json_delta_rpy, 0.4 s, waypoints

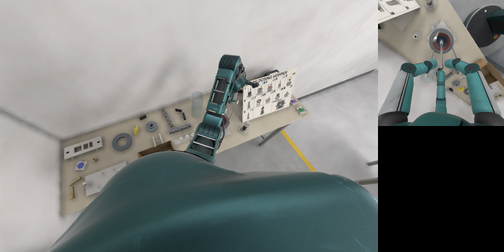R 468 -372 1121, 1 0 -100, -33 95 -1, 19, tips 0 -18 152, 16 9 152, -15 9 153. Base. Head -20 62. Camera 91 -22 1700, 44 -16 -88, -34 -94 0

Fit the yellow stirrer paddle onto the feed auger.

{"arm": {"position": {"x": -51.3, "y": 26.2, "z": 45.7}, "rotation": {"roll": -1.4, "pitch": 0.4, "yaw": 0.0}, "thumb": {"thumb_x": 0.0, "thumb_y": 0.5, "thumb_z": 0.1}, "index": {"index_x": -0.2, "index_y": 0.1, "index_z": 0.0}, "middle": {"middle_x": 0.2, "middle_y": 0.0, "middle_z": -0.3}}, "base": {"forward": 0.1, "left": 0.0, "turn_left": 0.0}}
